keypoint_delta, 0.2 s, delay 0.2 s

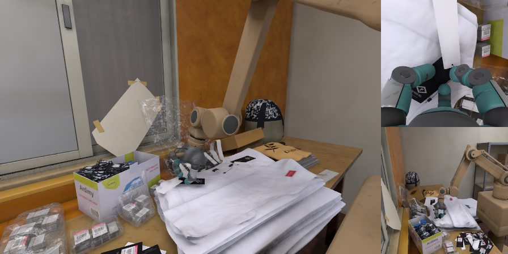R -24 287 581, -30 95 4, -31 -14 94, 30, tips 0 -27 120, 17 10 117, -24 14 121. Camera 371, 0 18 98, 100 3 0

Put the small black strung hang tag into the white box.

R519464495463487527465480494t500505498i500500500m506496496
